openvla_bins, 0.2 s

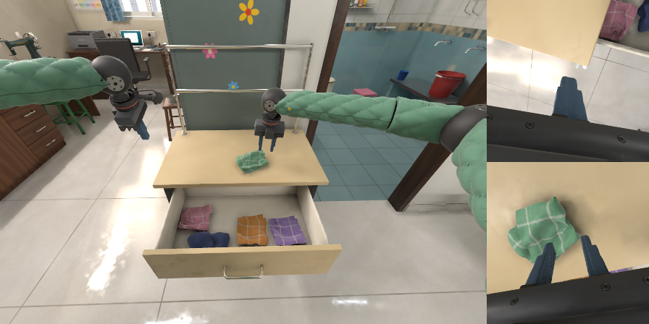R 95 -60 824, -5 72 69, 100 9 -1, 38. L -325 -88 652, -1 59 80, 3 80 -59, 0. Base. Head 0 39. Camera 1360, 0 -77 -64

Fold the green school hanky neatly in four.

123 130 126 125 148 144 87 128 128 128 128 128 128 0 128 128 128 128 128
